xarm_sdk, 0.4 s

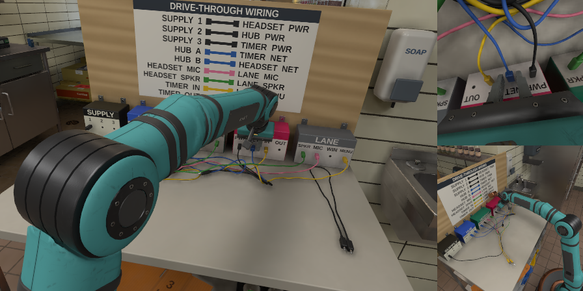R 802 -475 55, 48 -14 -86, 27 96 0, 26. Base. Camera -28 -227 490, 88 -14 -46, -12 -99 6
arm.set_servo_cartesian([801.5, -474.5, 55.0, -179.9, 30.3, 164.3])
arm.set_gripper_position(199)
base.move(0.0, 0.0, 0.0)

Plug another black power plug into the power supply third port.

arm.set_servo_cartesian([786.3, -468.6, 105.2, -179.9, 30.1, 165.8])
base.move(-0.1, 0.0, 0.0)
